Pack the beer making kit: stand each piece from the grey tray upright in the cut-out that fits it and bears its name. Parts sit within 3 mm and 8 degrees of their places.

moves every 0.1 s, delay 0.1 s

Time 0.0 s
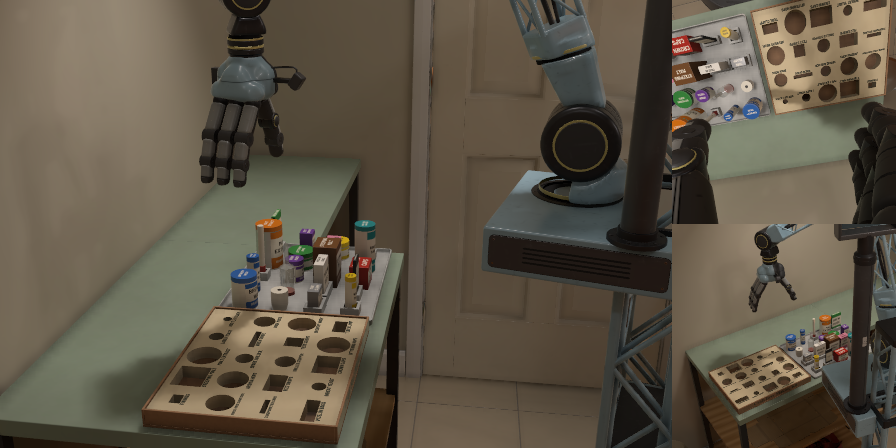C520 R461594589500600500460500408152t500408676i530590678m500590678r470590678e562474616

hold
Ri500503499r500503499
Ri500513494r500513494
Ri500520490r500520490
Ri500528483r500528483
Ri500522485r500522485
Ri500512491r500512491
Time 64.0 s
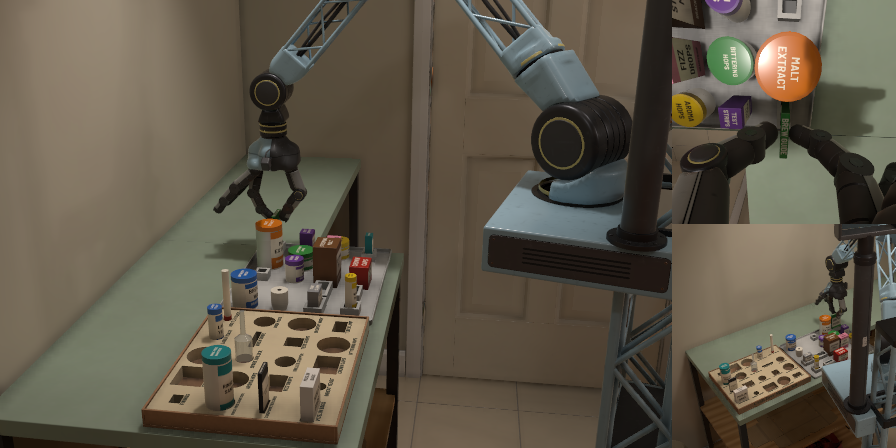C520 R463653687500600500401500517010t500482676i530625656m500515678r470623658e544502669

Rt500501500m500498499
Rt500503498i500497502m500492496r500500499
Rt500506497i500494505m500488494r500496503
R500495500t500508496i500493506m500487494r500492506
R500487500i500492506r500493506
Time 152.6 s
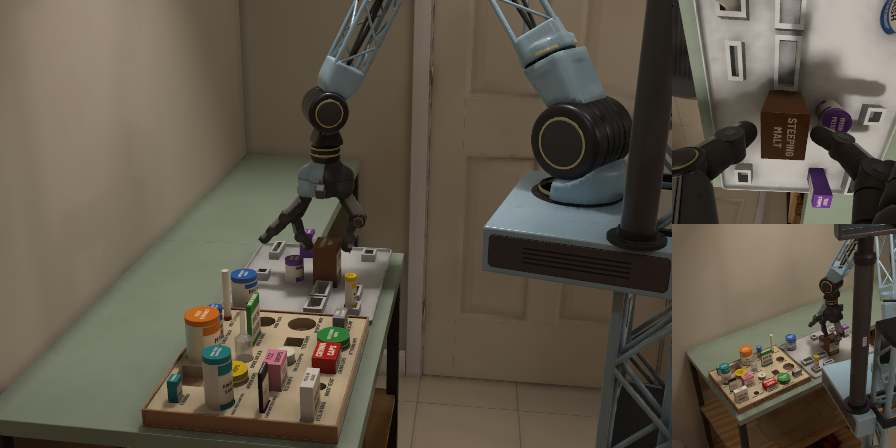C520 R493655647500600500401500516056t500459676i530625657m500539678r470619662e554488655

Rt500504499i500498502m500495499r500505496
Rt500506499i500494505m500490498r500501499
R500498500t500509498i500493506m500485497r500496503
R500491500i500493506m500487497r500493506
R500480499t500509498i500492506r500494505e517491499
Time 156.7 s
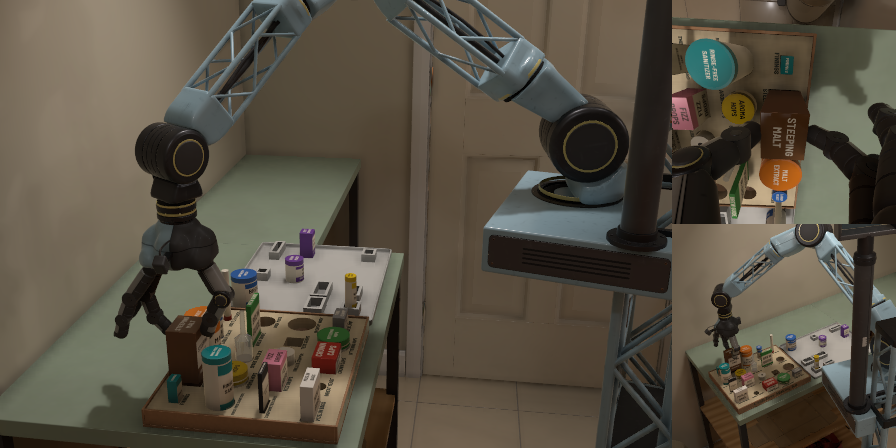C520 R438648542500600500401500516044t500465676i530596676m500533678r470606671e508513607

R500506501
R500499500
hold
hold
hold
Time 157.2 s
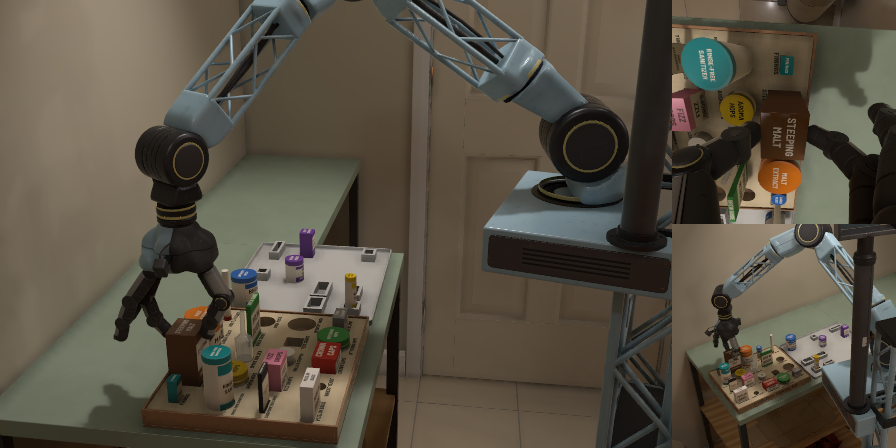C520 R438649542500600500401500516044t500465675i530596676m500533678r470606671e508513607

R500499501
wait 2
R501498500
R501495500
R500494500
R500495501
hold
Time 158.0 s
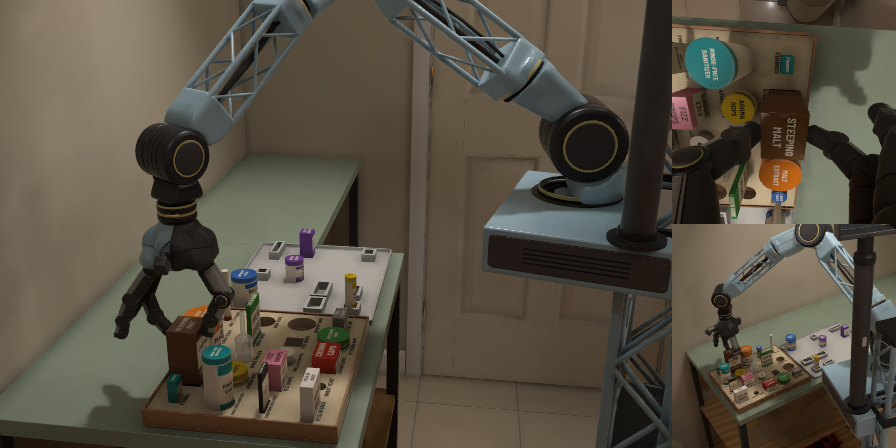C520 R438648542500600500401500516044t500465675i530596676m500533678r470606671e508513607

hold
R500499500
hold
R500500499501500500500
R501503499
R501505500
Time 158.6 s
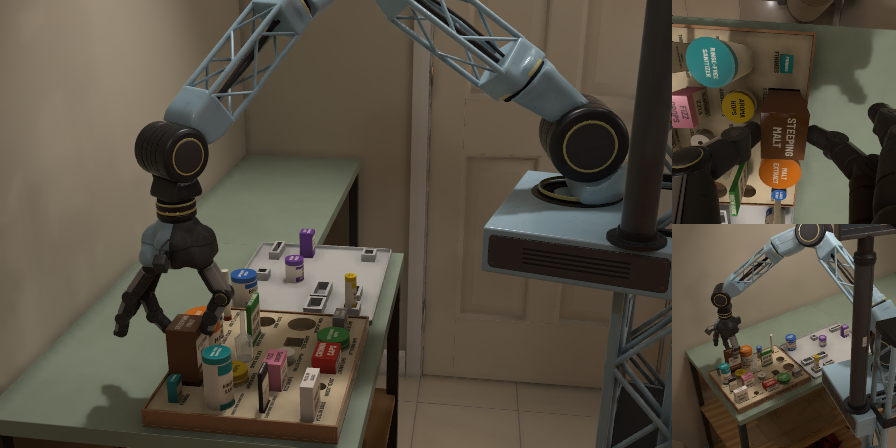C520 R438648542500600500401500516044t500465675i530596676m500533678r470606671e508513607

R500506501
R500505501
R500505500
R500505501
R500506501
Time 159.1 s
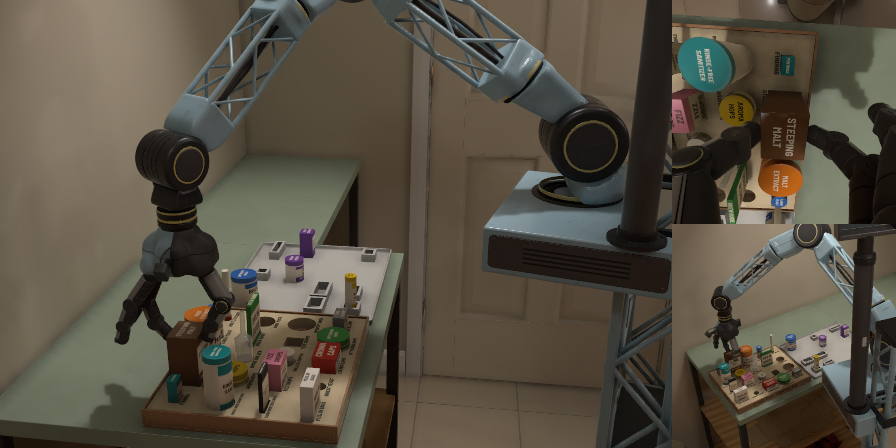C520 R438651542500600501401500516044t500465675i530596676m500533678r470606671e507514606

R500506501
R500506500
hold
R501501500
R501500500
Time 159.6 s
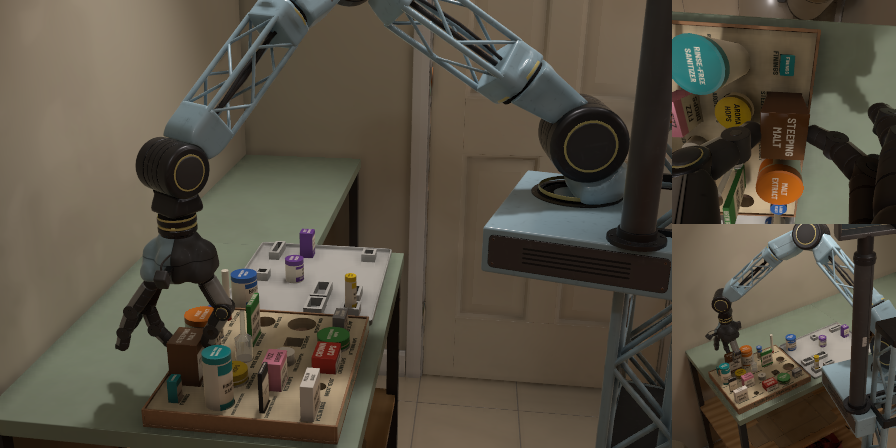C520 R438654542500600501401500516044t500465675i530596676m500533678r470606671e506515605

hold
hold
R500500500t500506499i500499500m500491498r500501499
R500500500t500502500m500497500r500501500
R500501500t500499500i500501500m500501500
R500501500i500501500r500501499
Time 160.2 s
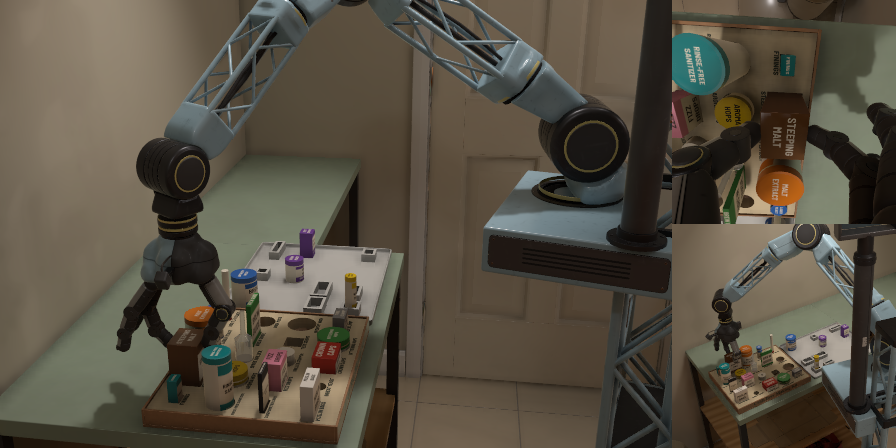C520 R438654542500600501401500516046t500464676i530595676m500533678r470605672e506515605

R500501500t500499500
Rt500499500m500500499r500499501
Rt500497500m500503500r500498502
R500497500t500496500m500504500r500499501
R501490500t500496499r500501500
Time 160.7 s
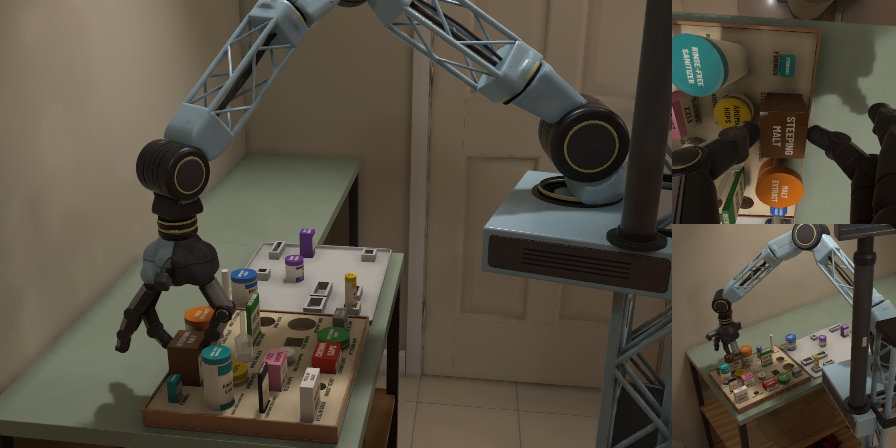C520 R438654542500600501401500516051t500461676i530596676m500536678r470605672e506516605

R501479501500501500500t500498500i500505497r500505497
R503463508500505500500i500516491r500509494
R506452518500510500500i500521487m500501500r500514489e524471514
R512456535500521500500i500518488r500511492e530466519
R517471549500530499500i500513490r500507495e533467520
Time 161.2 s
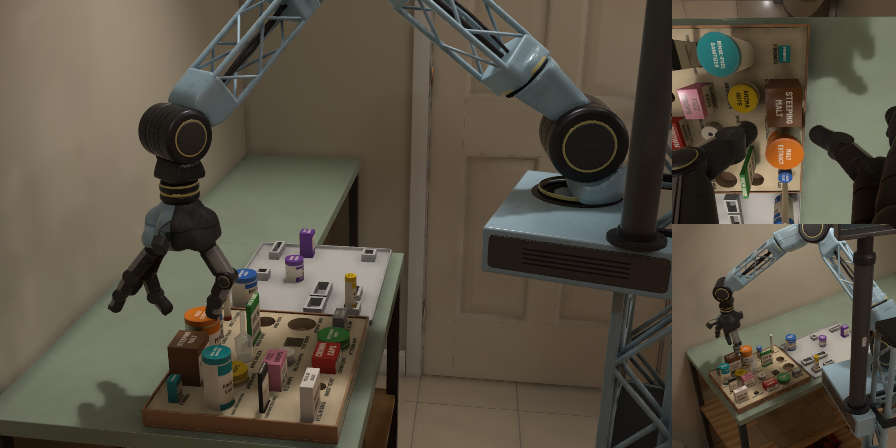C520 R440639546500600501403499525056t500459676i530613666m500538678r470614666e513508608

R519489558500536499500i500508493r500505496e531471518
R521501560500537499500i500506495r500505495e527477516
R521509560500538500500e523482514
R521514560500538500500r500505496
R520516560500537500500r500503497
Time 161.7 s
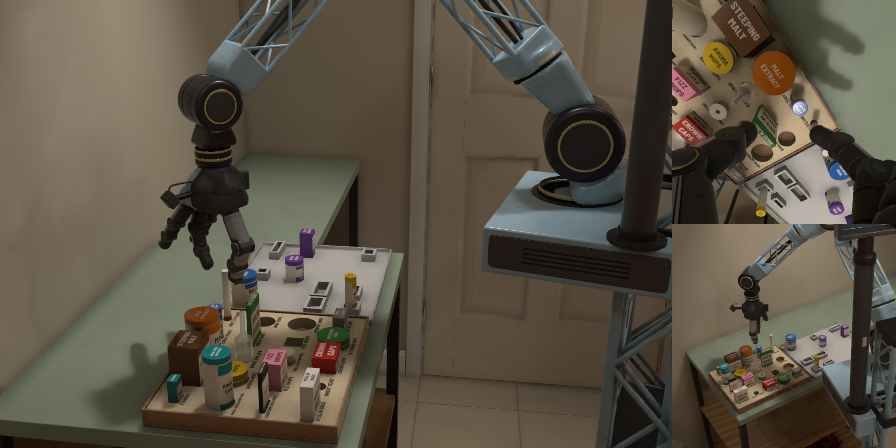C520 R449636575500600500436500577056t500459676i530625657m500539678r470618662e527494616

R520516560500537499500
R521516560501537499500r500505496
R521517560501537499500r500508492
R521516560501537500500e508496512
R520516560500537500500r500505496
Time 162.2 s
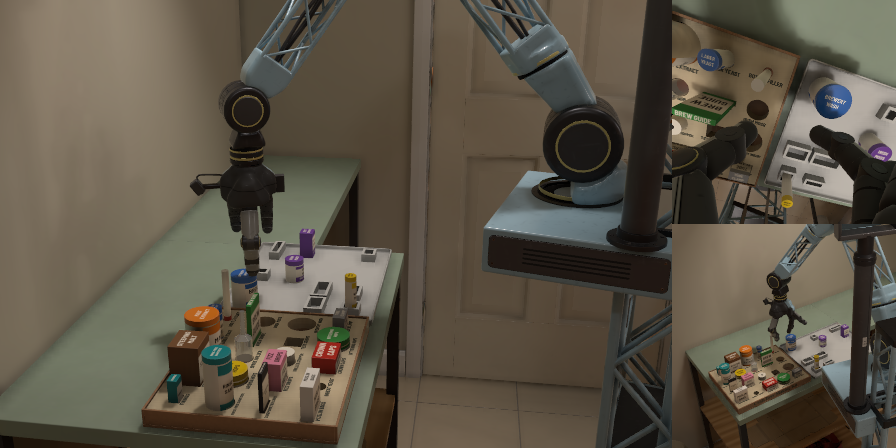C520 R460645605501600500497500600056t500459676i530625657m500539678r470621660e534489621

R521516560500537500500r500503497
R521517559501537500500r500504496
R520516558501536500500r500502498
R519515556501535500500r500501499
R516513549501530500500e499504515
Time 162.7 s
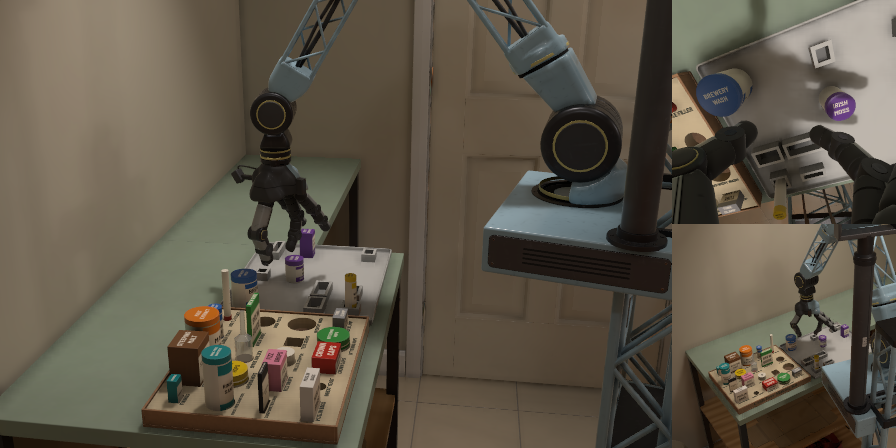C520 R470653635500600499557501582056t500459676i530625657m500539678r470625657e536489628

R514511539501525500500
R510508527501517500500
R506504517501510500500
R502502508501504500500
hold
